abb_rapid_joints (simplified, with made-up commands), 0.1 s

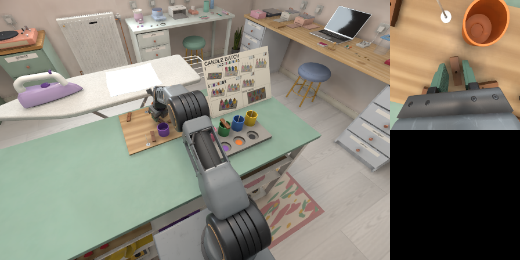R joints 2 57 65 14 39 146, 709 10 39, 34 14 -93, 39 -92 0, 31. Torso joints 461. Base. Head -26 48. Camera 11 132 687, 60 -29 -74, -44 -90 0
MoveAbsJ [1.7,57.1,65.3,14.3,38.5,145.5], v10, fine, tool0;
g_MoveTo 31.5;
Set_torso [460.6];
Set_base [0.0,0.0,0.0];
Set_head [-26.0,48.0];

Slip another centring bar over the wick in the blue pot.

MoveAbsJ [1.7,58.3,65.2,14.7,37.4,145.1], v100, fine, tool0;
